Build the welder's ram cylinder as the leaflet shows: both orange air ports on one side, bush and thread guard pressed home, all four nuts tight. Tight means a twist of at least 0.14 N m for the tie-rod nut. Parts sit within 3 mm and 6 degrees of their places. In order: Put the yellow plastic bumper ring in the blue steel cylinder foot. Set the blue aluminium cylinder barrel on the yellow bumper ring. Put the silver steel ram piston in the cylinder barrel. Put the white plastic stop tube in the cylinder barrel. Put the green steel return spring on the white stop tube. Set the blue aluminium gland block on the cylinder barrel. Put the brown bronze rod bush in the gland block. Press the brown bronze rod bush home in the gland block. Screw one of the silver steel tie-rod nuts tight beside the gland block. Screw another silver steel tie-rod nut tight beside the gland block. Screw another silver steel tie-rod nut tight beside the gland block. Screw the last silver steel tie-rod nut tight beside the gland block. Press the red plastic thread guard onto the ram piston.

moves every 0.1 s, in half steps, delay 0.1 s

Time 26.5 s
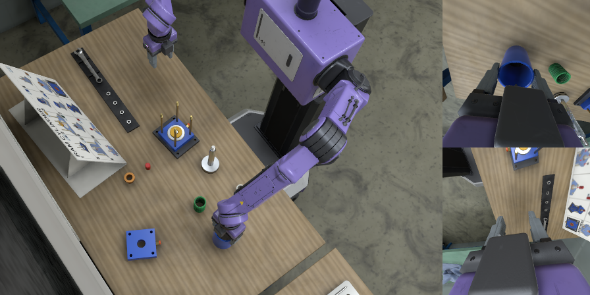C566 R481861483500600500423500437052e478810567 L536903356500600500432500573070e584785381

L491414522
L482396543
L464398576
L450410605
L439426625e476446569
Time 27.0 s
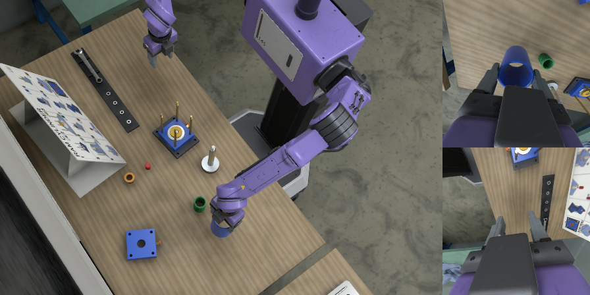C566 R481861483500600500423500437052e478810567 L531885366500600499432500573070e587772389

L434436635e472454571
L434440637e470462570
L436440639e470466572
L434440638
L434440638
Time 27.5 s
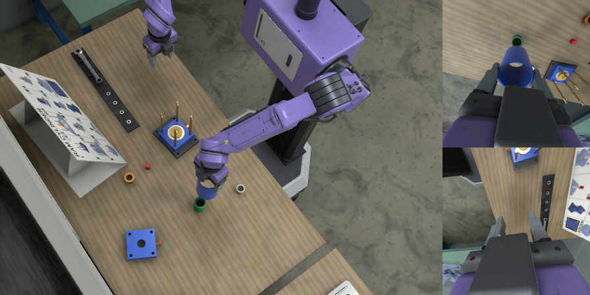C566 R481861483500600500423500437052e478810567 L518872393500600499432501573070e582764405

L434442638
L434440638
L434440637
L434440637
L434442637e468504566
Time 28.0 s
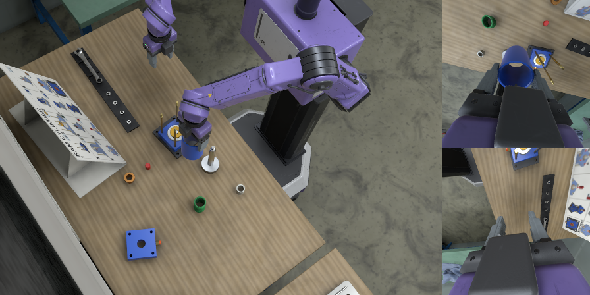C566 R480861483500600500423500437052e478810567 L505861421500600499432501573070e576760421

L436448633e467512552
L445472615e462522532
L457504592e459530514
L471546558e456538498
L484582533502498500500e454542493
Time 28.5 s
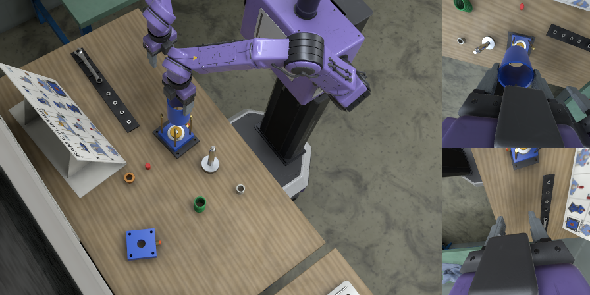C566 R480861483500600500423500437052e478810567 L495857443500600499432501573070e568765428

L493606514e453548485
L500616504e453554477
L502618500e456562467
L502618498e458566472
L502604498e463562476
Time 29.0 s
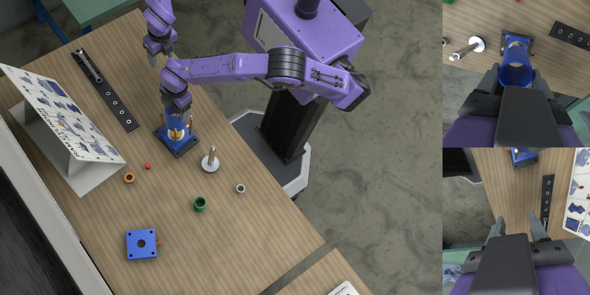C566 R480861483500600500423500437052e478810567 L494880445501600500431501573070e559776424

L502586498e469554478
L502554498e481536483
hold
hold
hold
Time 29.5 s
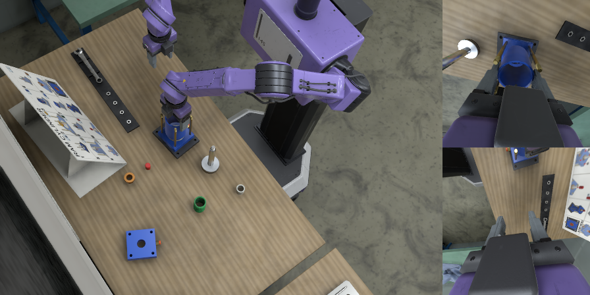C566 R480861483500600500423500437052e478810567 L494891445500600500431500573070e555783421

L502500500
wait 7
L500504500
L502510500
L502516500
L502516500e494514492
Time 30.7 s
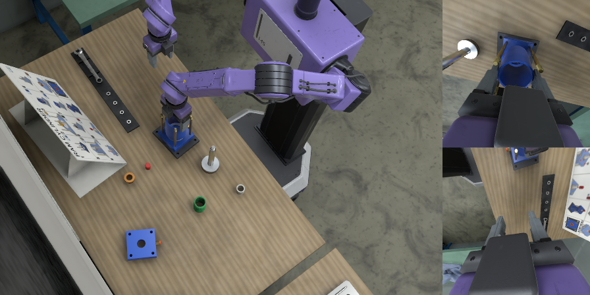C566 R480861483500600500423500437052e478810567 L494892445500600500431500573070e554784421

L502516500e495516486
L500514500e497516484
Le499510490
hold
hold
